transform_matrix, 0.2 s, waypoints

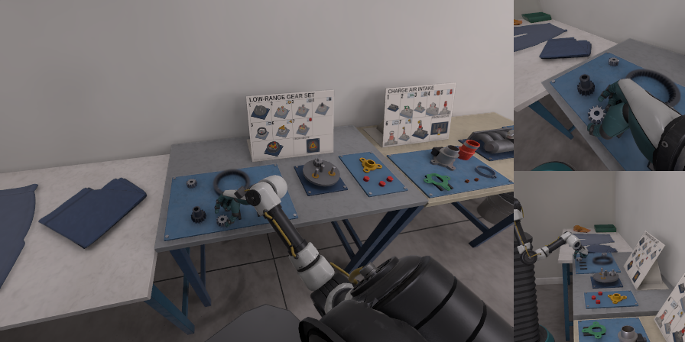R 469 -172 34, -6 57 -82, 100 10 0, 34, tips 15 13 124, 15 81 126, 6 43 74, -10 40 66, -21 39 60. Base. Head -33 43. Camera 65 -49 640, 61 -40 -69, -54 -84 0
matrix: -0.081 0.995 -0.056 0.469 0.814 0.098 0.573 -0.172 0.576 0.001 -0.818 0.034; gripper: 0.034; thumb: 0.015 0.013 0.124; index: 0.015 0.081 0.126; middle: 0.006 0.043 0.074; ring: -0.010 0.040 0.066; little: -0.021 0.039 0.060
base: 0.000 0.000 0.000
head: -0.575 0.752

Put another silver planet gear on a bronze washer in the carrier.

matrix: -0.081 0.995 -0.055 0.470 0.814 0.098 0.573 -0.173 0.575 0.002 -0.818 0.024; thumb: 0.015 0.012 0.124; little: -0.021 0.039 0.059
